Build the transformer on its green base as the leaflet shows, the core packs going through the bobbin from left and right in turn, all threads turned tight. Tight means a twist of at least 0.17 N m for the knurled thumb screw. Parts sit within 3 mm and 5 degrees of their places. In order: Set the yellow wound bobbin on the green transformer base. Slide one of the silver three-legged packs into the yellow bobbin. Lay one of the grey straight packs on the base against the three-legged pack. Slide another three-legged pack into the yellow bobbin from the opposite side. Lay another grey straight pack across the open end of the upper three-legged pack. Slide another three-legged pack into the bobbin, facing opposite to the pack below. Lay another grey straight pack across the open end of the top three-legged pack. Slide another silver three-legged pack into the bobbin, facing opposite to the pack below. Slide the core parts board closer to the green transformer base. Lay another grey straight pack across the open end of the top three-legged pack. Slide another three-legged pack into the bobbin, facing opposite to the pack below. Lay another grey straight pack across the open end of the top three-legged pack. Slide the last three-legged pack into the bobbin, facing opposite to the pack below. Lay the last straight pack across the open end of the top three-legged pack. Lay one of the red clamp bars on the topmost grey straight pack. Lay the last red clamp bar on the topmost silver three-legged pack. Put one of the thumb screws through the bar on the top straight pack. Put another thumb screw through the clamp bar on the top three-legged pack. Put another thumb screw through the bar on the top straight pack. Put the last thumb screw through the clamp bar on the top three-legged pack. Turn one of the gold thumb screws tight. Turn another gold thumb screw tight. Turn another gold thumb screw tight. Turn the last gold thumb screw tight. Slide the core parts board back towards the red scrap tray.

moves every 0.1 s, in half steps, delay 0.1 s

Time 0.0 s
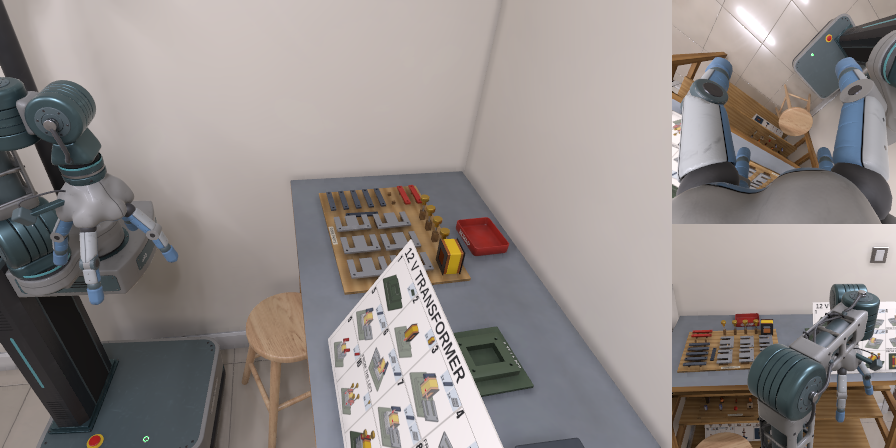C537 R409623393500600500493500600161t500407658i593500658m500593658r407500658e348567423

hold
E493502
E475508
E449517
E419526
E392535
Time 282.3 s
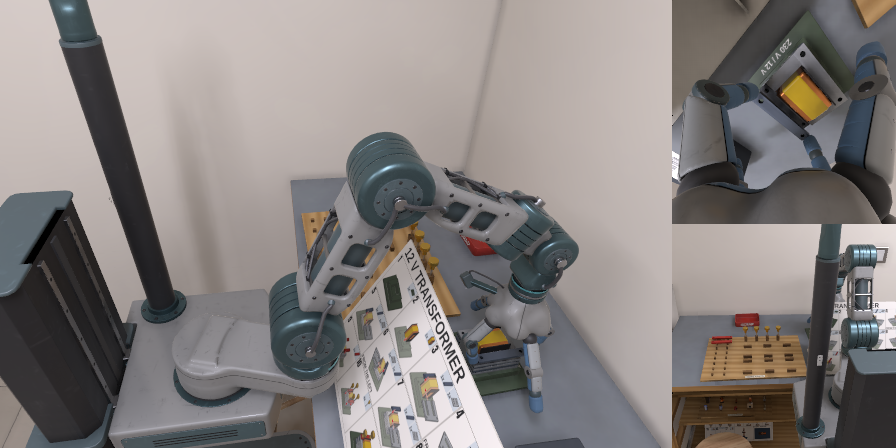C537 R583666378500600500598500520093t500444657i612500647m500556658r387500647e520568368

hold
hold
R499502502497500497500
R499504504495500496500
R498504506493498495500
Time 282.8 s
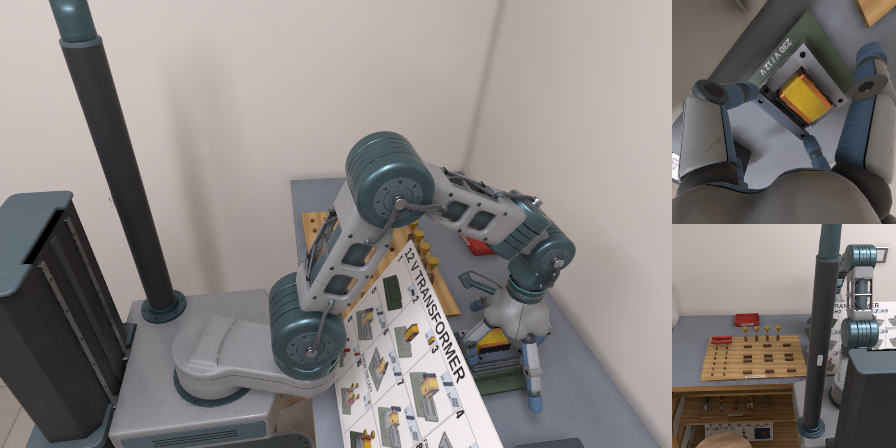C537 R583667379501600499598499520093t500444657i612500647m500556658r387500647e519567368

R499504504493498495500
R499506504493500495500
R500506506493500495500
R500510506492500497500
R499512504
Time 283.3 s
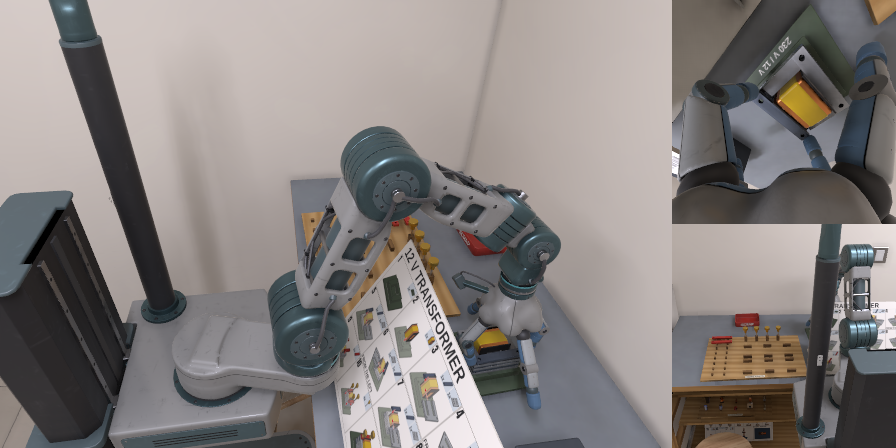C537 R582668380505600493598497521093t500444657i612500647m500556658r387500647e518567371

R499512504
R499508502
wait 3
R499500502
R499498502
hold
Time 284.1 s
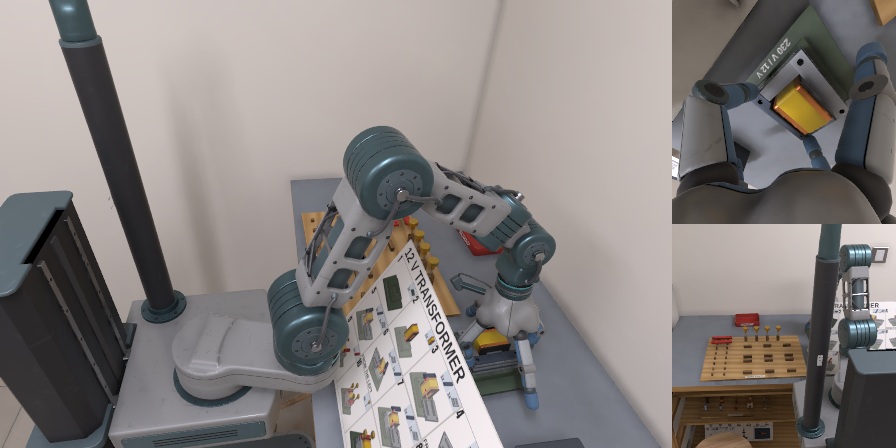C537 R582670381505600491598497521093t500444657i612500647m500556658r387500647e519568373

R499500502
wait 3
Rt500502500m500498500
Rt500501500m500501500
Rt500498500m500502500
Rt500496500m500504500
Rm500503500
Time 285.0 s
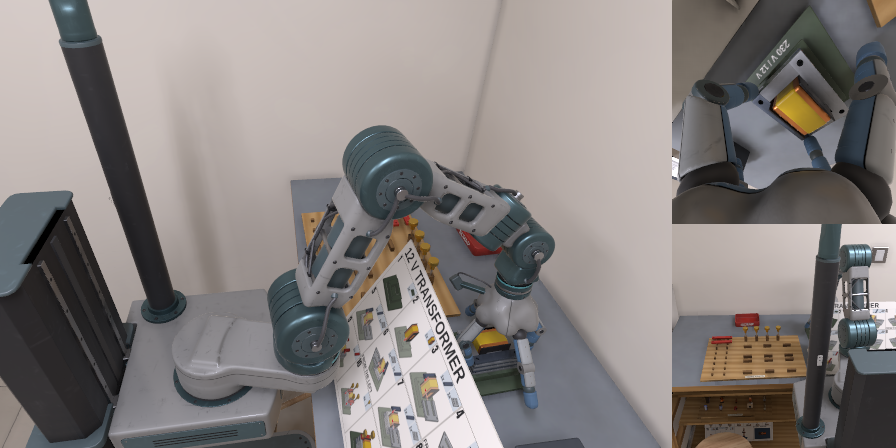C537 R582670381505600491598497521095t500443657i612500647m500557658r387500647e519568373

Ri501500499r499500499
Ri506500495r494500495
Ri509500493r492500493
Rr491500493
Ri506500496r494500495
R500496500i504500497r496500497
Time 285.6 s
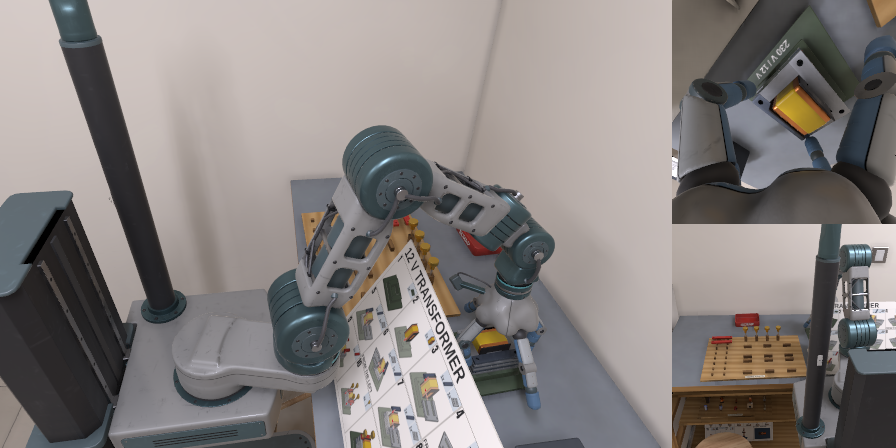C537 R582670381505600491598497521101t500440657i619500642m500560658r380500642e519568373

R500490500
R500474500i502500498r499500499
R498456499
R496442511500496500500
R491436533499488502500
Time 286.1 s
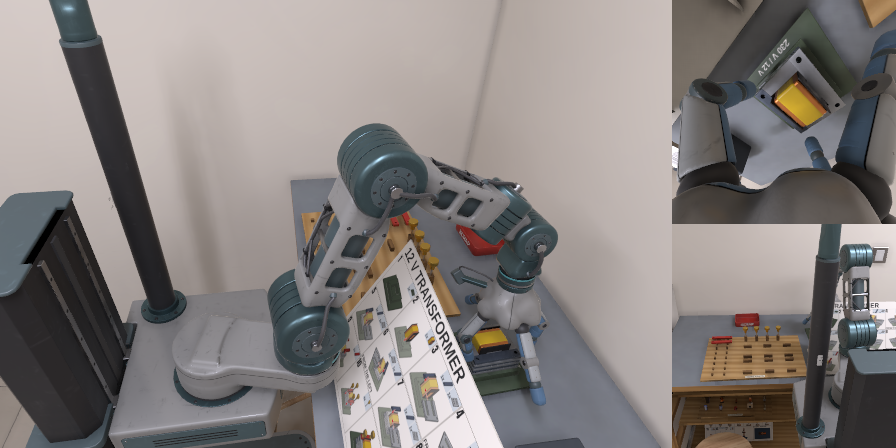C537 R582665381505600491598497521101t500440657i624500638m500560658r376500638e517566372

R482438562499480502500
R476444587501472504500
R472454604501464504500
R468464614501460504500e492500535
R467474618501460504500e497502539
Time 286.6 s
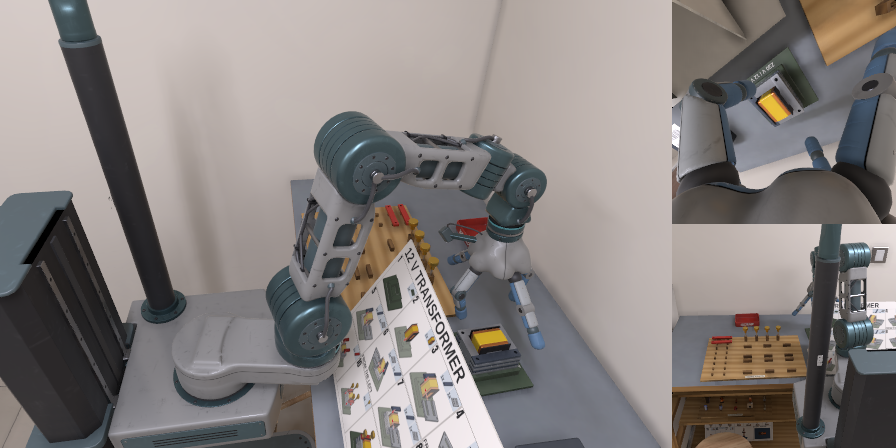C537 R577650398504600493591499541101t500440657i624500638m500560658r376500638e510564377

R465480617501460504500e500506547
R466488620501458504500e503508552
R466492621501458504500
R466496620502460505500
R466500620503460503500
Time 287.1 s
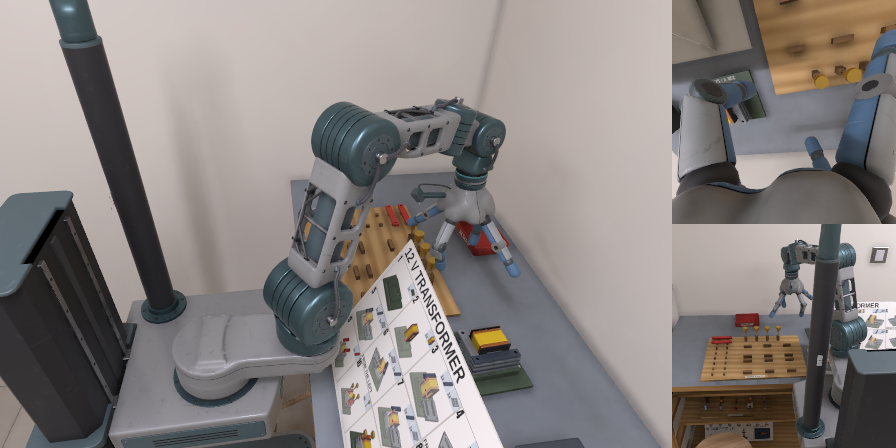C537 R568645430503600494570502572101t500440657i624500638m500560658r376500638e510566390

R466504620503458503500
R466506620501458503500
R466512620501458503500
R466516620503460503500
R467520618504460501500
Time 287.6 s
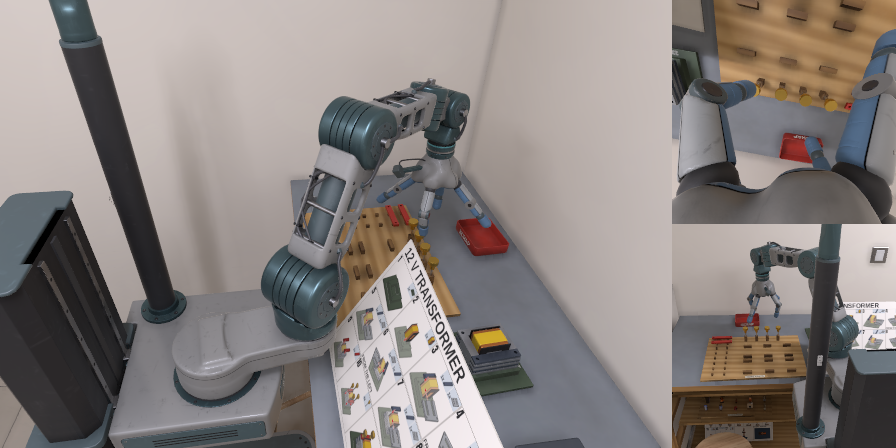C537 R559646462502600496538503592101t500440657i624500638m500560658r376500638e512571410

R468526616504460501500
R468534614504460501500
R469542612504462501500
R473550601504466501500
R477556583502472501500
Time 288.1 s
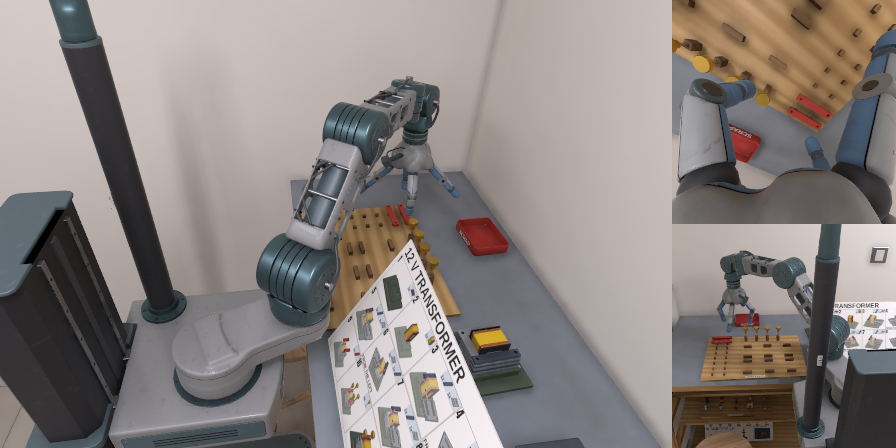C537 R550654492500600498502502600101t500440657i624500638m500560658r376500638e512583432

R486556559503478499500
R491550537503486499500
R495540520
R499528508502498501500
R501516503
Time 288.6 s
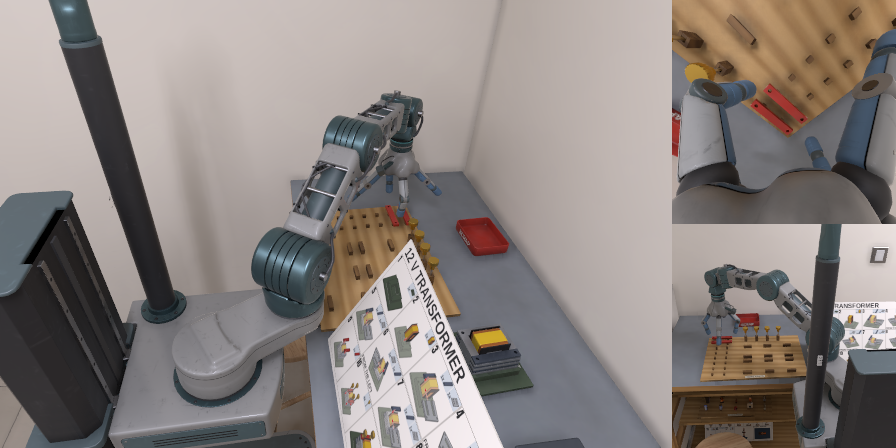C537 R546667507500600499485501599101t500440657i624500638m500560658r376500638e512594444

R503508499
hold
hold
hold
R497516501
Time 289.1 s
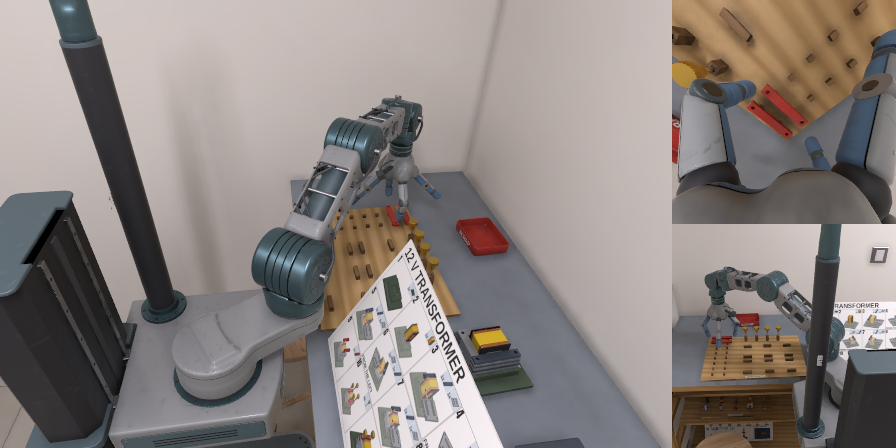C537 R546670507500600500484500599101t500440657i624500638m500560658r376500638e512594444

R497532503
R497540503500498500500
R497538501
R498528499
R500516500
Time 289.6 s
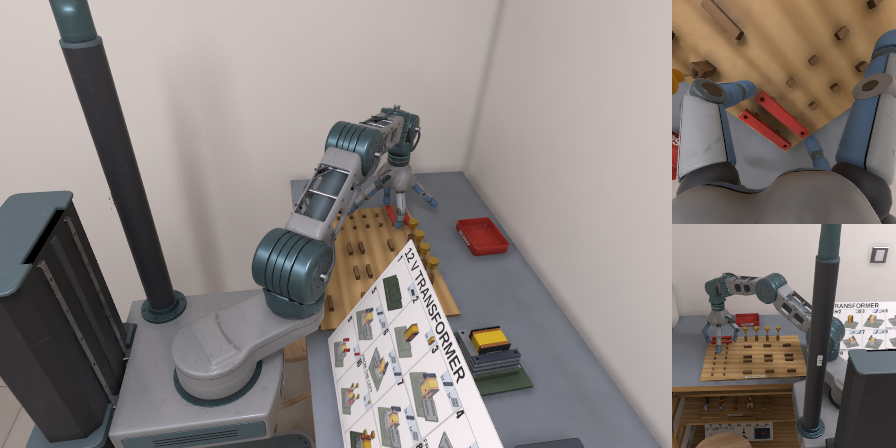C537 R545678508500600499483500599101t500440657i624500638m500560658r376500638e513597446

hold
R501502498
hold
R500500500
hold
Rt500505500m500495500
hold
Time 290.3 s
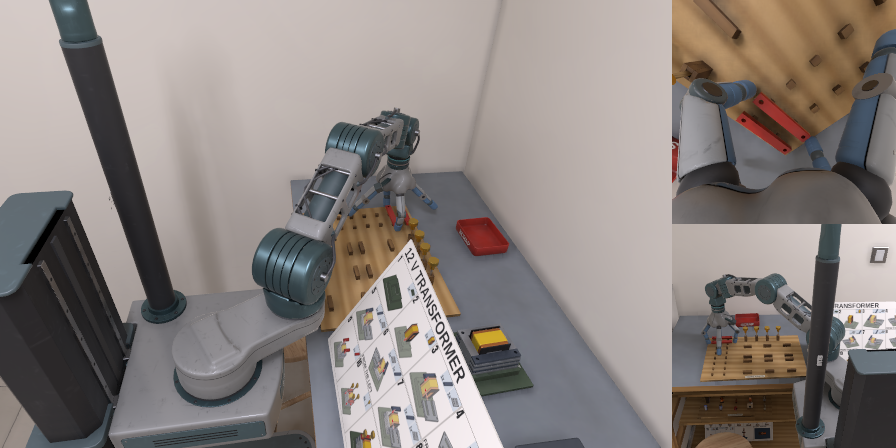C537 R545680508500600500483500599101t500440657i624500638m500560658r376500638e513597446

Rt500505500m500495500
Rt500505500m500499500
Rt500503500i499500501m500495500r501500500
Rt500503500i497500503m500494500r503500503
Ri495500505m500492499r506500505
Ri495500505m500493499r507500506
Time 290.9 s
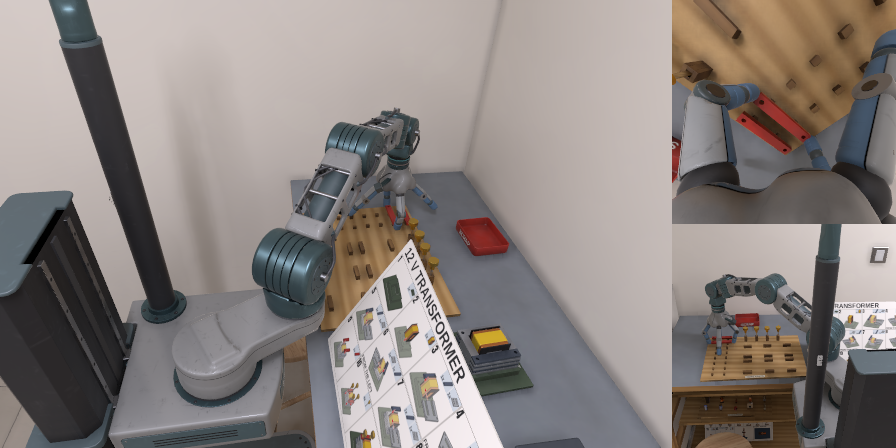C537 R545680508500600500483500599093t500445657i623500639m500557658r377500639e513597446

Rt500503499i495500504r507500505
Rr506500505
R500496500r506500504
R500490500t500504500i496500503r505500503
R500478500i495500503r502500501
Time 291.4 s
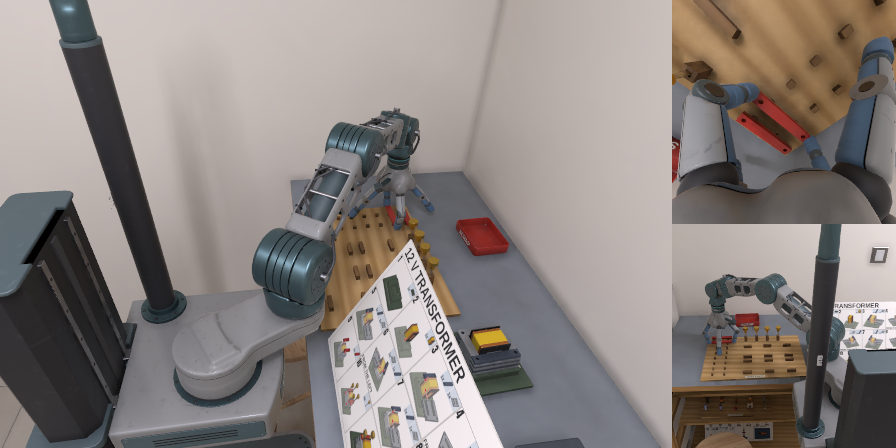C537 R545679508500600500483500599092t500444657i617500644m500556657r386500647e513597446

R499460497i495500503r502500501
R501440490501504498500
R507422473501508498500i498500502
R514418448500516500500
R524422419499528502500
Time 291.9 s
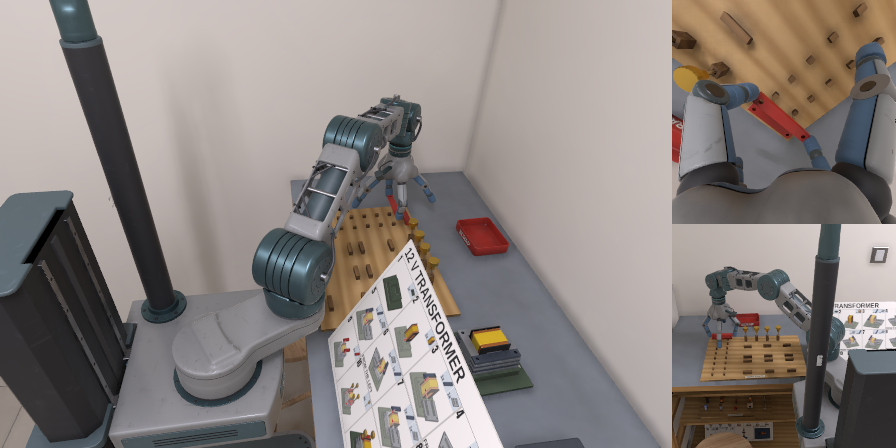C537 R546667506501600500486500599092t500445657i611500648m500556657r390500648e512591442

R530434398499536502500
R531446388499538502500i501500499
R533458382500538500500
R534468380500540500500
R534474379499542502500i499500500
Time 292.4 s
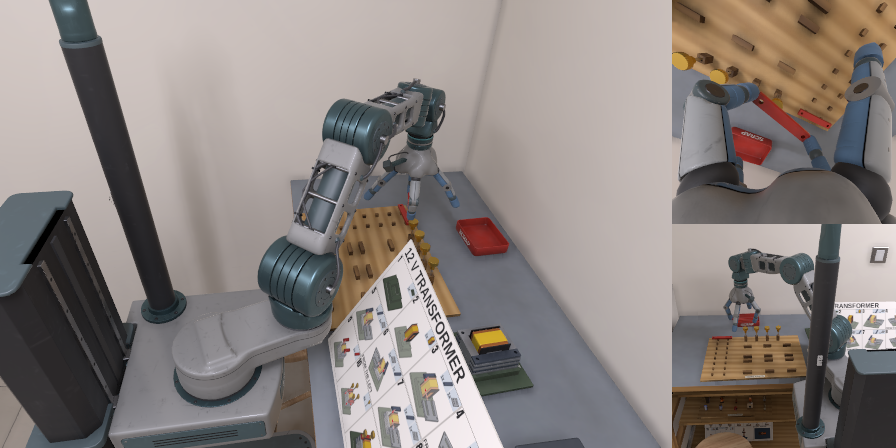C537 R553651480501600501516499599092t500445657i611500648m500556657r390500649e512576420

R534478379499542502500e503472412
R535484377499542502500
R535488377499542502500
R534492379499542502500
R534496379497540501500
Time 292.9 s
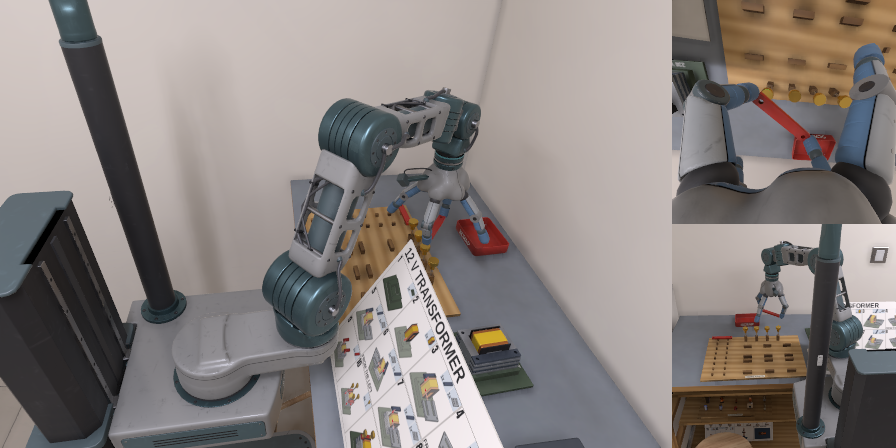C537 R562646448500600501553499585092t500445657i610500649m500556657r390500649e512568397

R535500377497540501500
R535504377500542500500
R534510379500542500500
R534514379500542500500
R536522381497542501500
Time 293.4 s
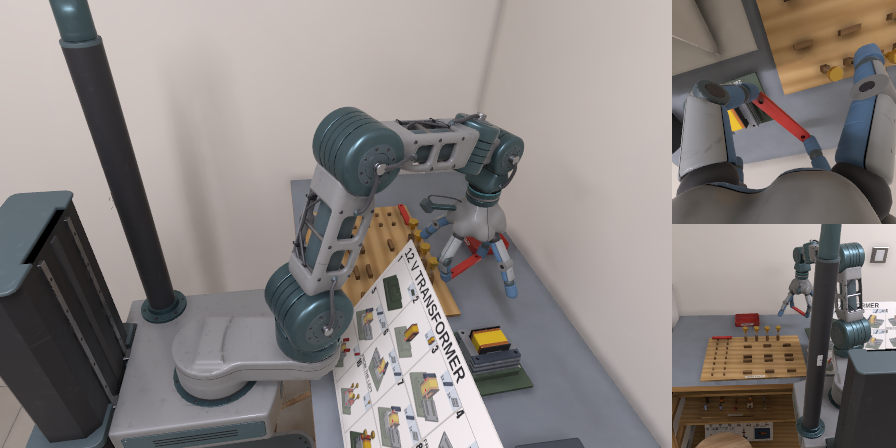C537 R572647415500600501581499559092t500445657i610500649m500556657r390500649e510565380

R535528383497540501500
R530536392500536500500
R524542407500532500500
R520546431498524499500
R513546456498516499500
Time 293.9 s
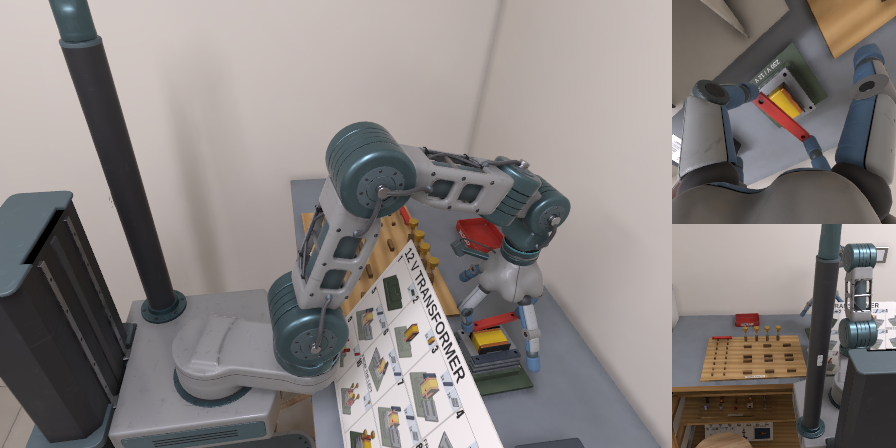C537 R580655386500600501596500528092t500445657i610500649m500556657r390500649e514565369

R507538475
R502526488501504498500
R501516496
R500508500
hold
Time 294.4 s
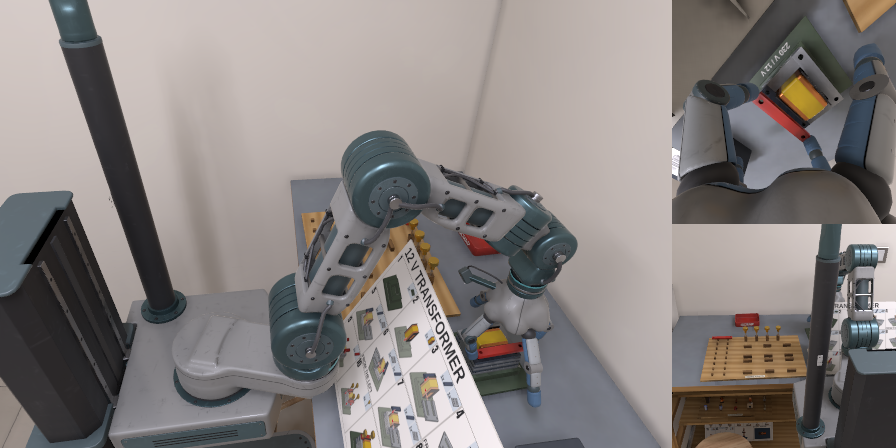C537 R582664379500600501598500520092t500445657i610500649m500556657r390500649e518567367

R500500500
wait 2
R501504504497500501500
R502510507495502502500
R502516507495502502500
R501516504496500501500
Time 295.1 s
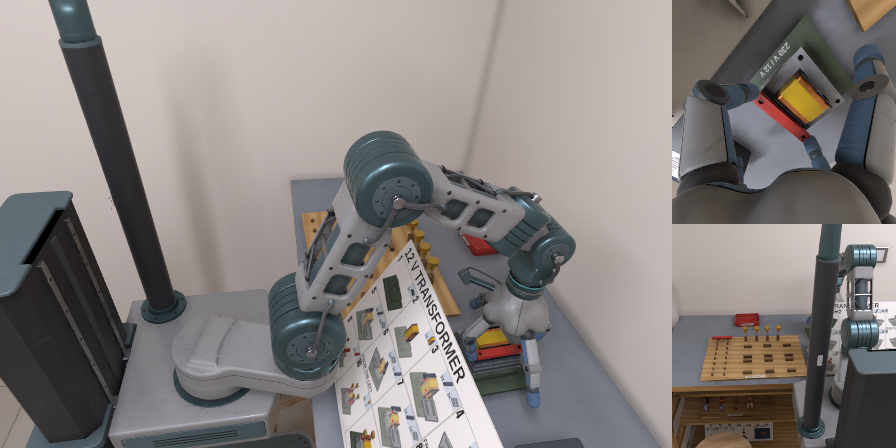C537 R582666380499600499598501520092t500445657i610500649m500556657r390500649e519568369

R499512504
R499508504
hold
hold
R500500500
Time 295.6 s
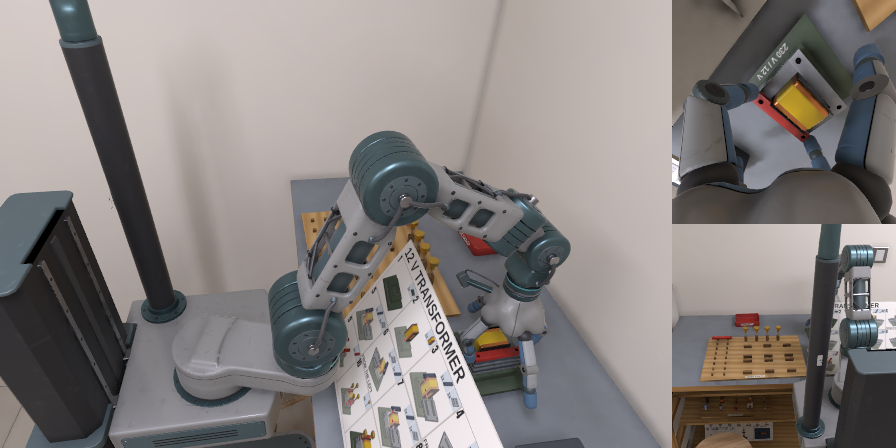C537 R582669381499600497598501519092t500445657i610500649m500556657r390500649e521568370

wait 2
Rt500502500m500497500
Rt500501500m500501500
Rt500498500m500502500
Rt500496500m500504500
hold
Ri502500499r498500499
Ri508500495r492500495
Ri509500493r490500493
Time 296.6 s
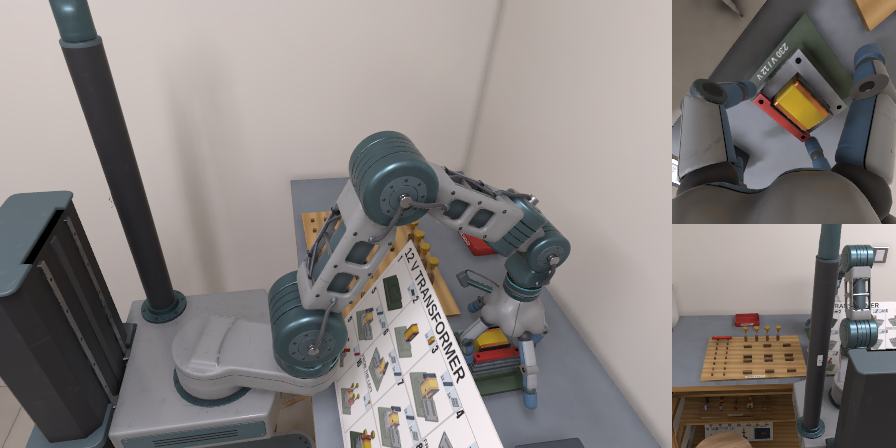C537 R582669381499600497598501520100t500441657i611500648m500560657r389500648e521568370

Ri510500492r490500492
Ri507500494
R500496500i505500496r496500496
R500490500
R499474502r498500498
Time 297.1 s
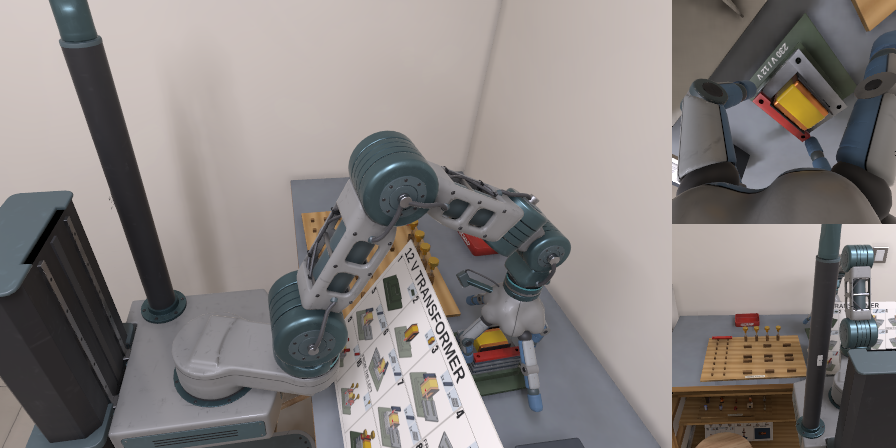C537 R582668381499600497598501519101t500440657i623500639m500560657r378500640e521568370

R499456502i501500499
R497442514500496500500
R495434532501488503500
R489438562501480503500
R481444589499470502500
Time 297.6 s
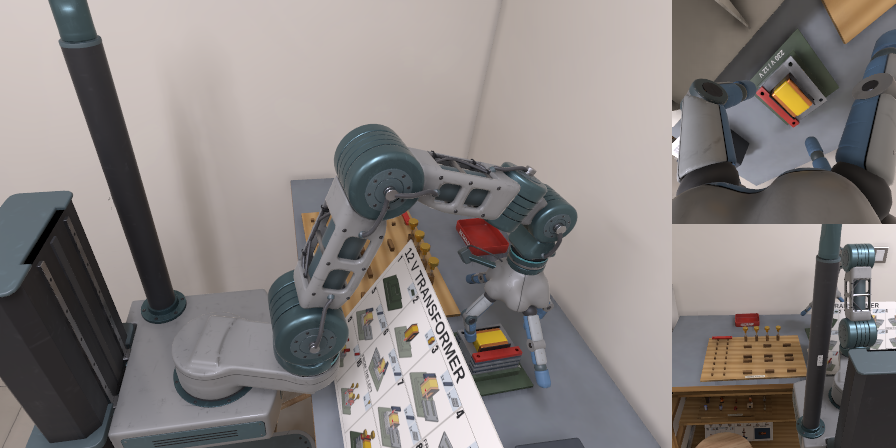C537 R581655385499600498597502525101t500440657i624500638m500560657r376500638e516566371

R477454608500464500500
R476464617502460501500
R475476618502460501500
R474482620502460501500
R473488624501458503500
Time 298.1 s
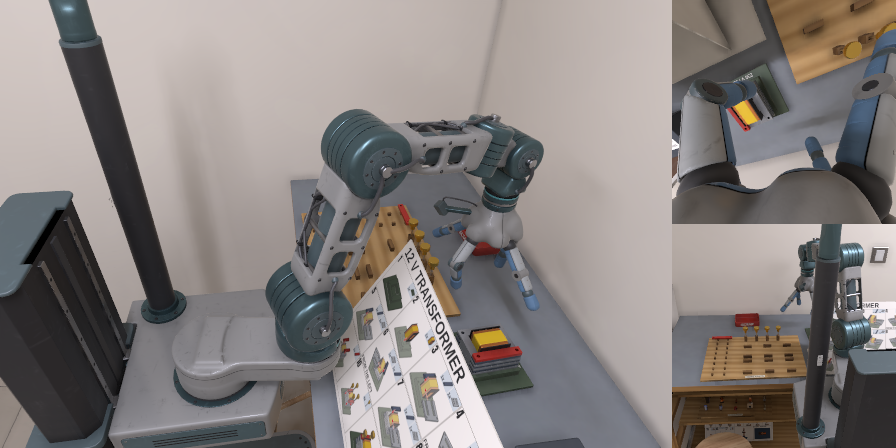C537 R575645415499600498583502556101t500440657i624500638m500560657r376500638e513566381

R476492623502458501500
R476496623502458501500
R474500622502458501500
R474504622502458501500
R474508622502460501500
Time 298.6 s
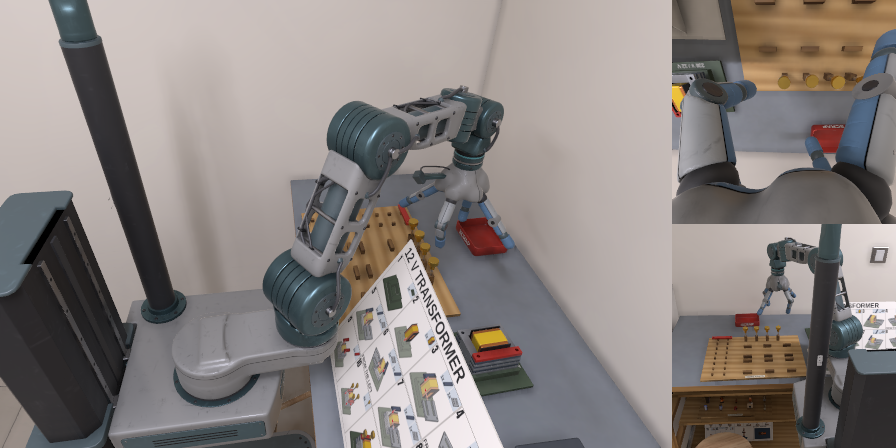C537 R568644450499600498552502585101t500440657i624500638m500560657r376500638e516570403

R474512622503460499500
R474518622503458499500
R474522620503458499500
R477528619503460499500
R476536617503460499500
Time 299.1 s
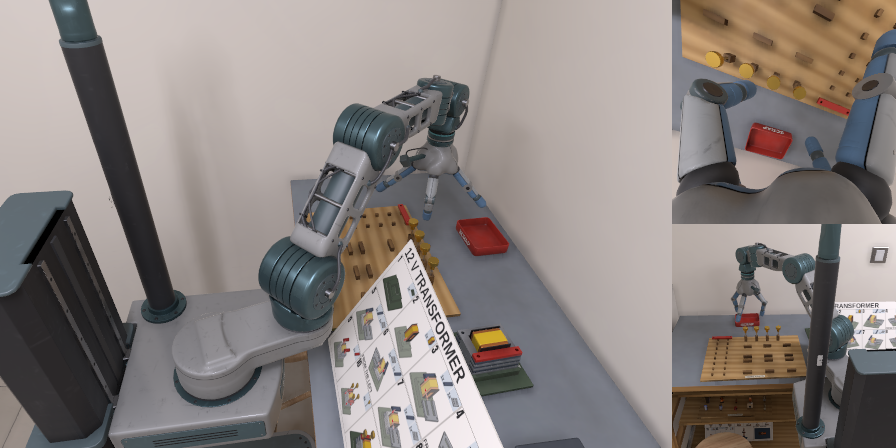C537 R561648480499600499520501598101t500440657i624500638m500560657r376500638e517578421

R476544615502462501500
R479550603503466499500
R483558583503472499500
R488556559503480499500
R495552538503488499500
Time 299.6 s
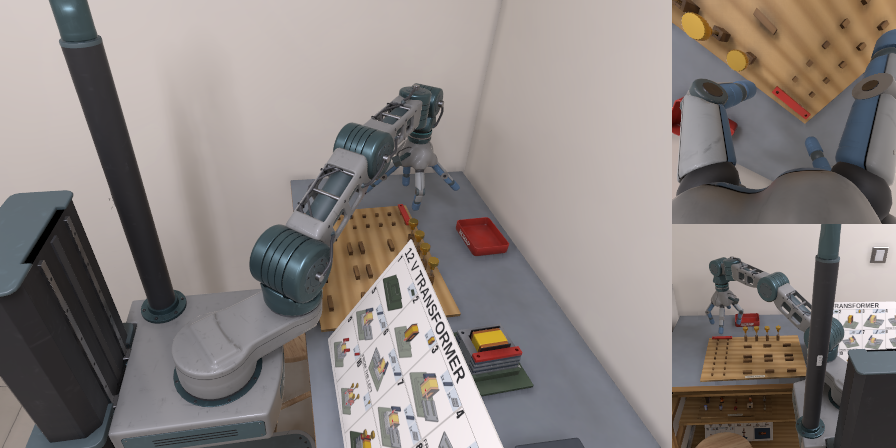C537 R555661506499600499489501599101t500440657i624500638m500560657r376500638e517597444

R499542521503494499500
R501528509
R499516502
R500508500500500500500
hold
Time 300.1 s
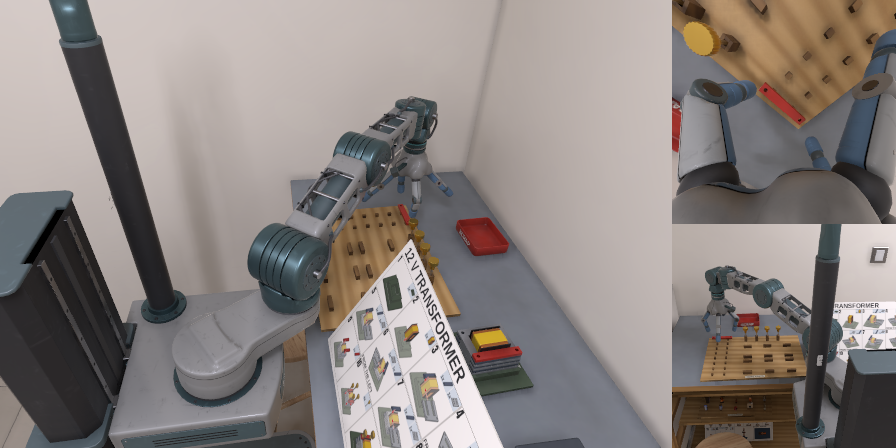C537 R555669510500600500485500599101t500440657i624500638m500560657r376500638e517604449

hold
hold
R500516500
R500534500e504510495
R499544497500498500500e506512494
